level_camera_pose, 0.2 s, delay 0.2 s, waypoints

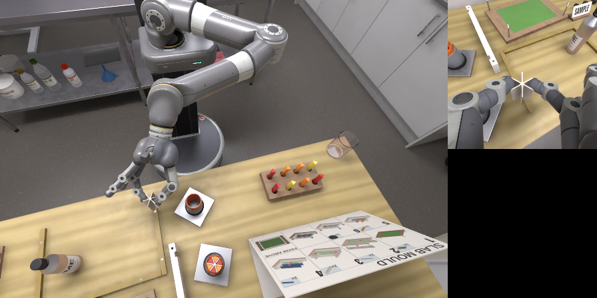R -169 610 165, -17 63 -76, -98 -1 21, 22, tips 0 -25 175, 30 104 173, 0 20 177, -30 101 174. Camera 770, 6 88 47, 100 -7 0
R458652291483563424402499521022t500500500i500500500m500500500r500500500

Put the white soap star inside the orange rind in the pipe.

R480647294499562422400500501007t500506498i500504497m500489496r500495502
